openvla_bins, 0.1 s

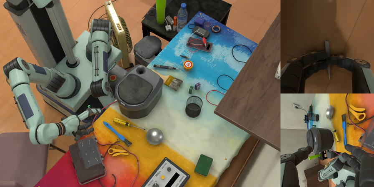R -223 124 1623, 70 -17 70, -43 68 60, 97, tips 0 -58 177, 15 64 177, -15 59 179. L -66 306 2484, 4 46 89, 98 17 -14, 0, tips 0 12 156, 15 -9 158, -15 -9 158. Camera 2341, -4 -46 -89

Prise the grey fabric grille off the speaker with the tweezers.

128 128 128 128 128 128 162 128 128 128 128 128 128 128 128 128 128 128 128 128 128 128 0 128 129 129 128 127 129 128 127 129
